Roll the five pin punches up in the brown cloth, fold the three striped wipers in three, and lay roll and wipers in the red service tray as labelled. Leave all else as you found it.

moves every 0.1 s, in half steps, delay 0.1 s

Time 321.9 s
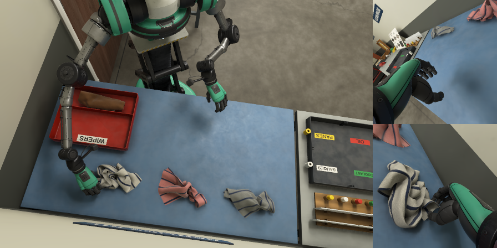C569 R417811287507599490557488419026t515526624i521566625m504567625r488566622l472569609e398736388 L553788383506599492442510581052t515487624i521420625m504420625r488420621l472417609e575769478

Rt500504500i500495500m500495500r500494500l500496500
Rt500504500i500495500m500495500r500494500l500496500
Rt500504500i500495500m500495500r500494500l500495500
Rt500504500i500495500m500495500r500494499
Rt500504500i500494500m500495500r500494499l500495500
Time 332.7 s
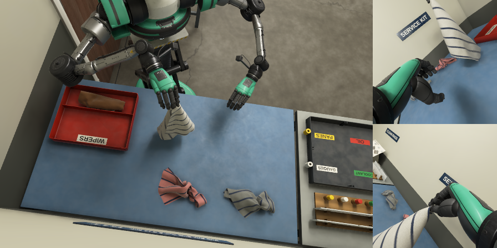C569 R504711346529581449540441430000t515541625i524550626m504548626r488547622l472549609e400717381 L574772380472587459549550572059t515490624i521416625m504416625r487416621l473414609e601742499

hold
hold
hold
hold
hold
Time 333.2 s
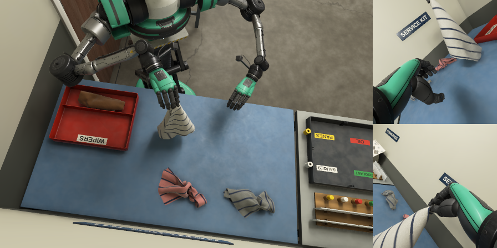C569 R504711346529581449540441430000t515541625i524550626m504548626r488547622l472549609e400717381 L574772380472587459549550572059t515490624i521416625m504416625r487416621l473414609e601742499

hold
hold
hold
hold
hold
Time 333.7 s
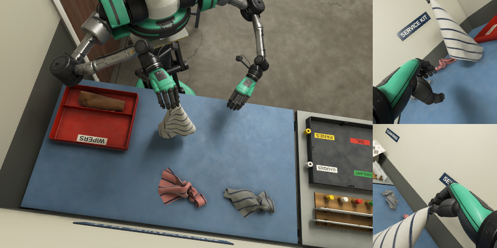C569 R504711346529581449540441430000t515541625i524550626m504548626r488547622l472549609e400717381 L574772380472587459549550572059t515490624i521416625m504416625r487416621l473414609e601742499

hold
R500498500500502500500 L498500499499500502500
R500498500500506500500 L496500499501496504500
R503496499502510501500 L494502498500492511500
R503494497502512501500 L494502500499488515500
R505490498502514501500 L492504499500488517500e500500513
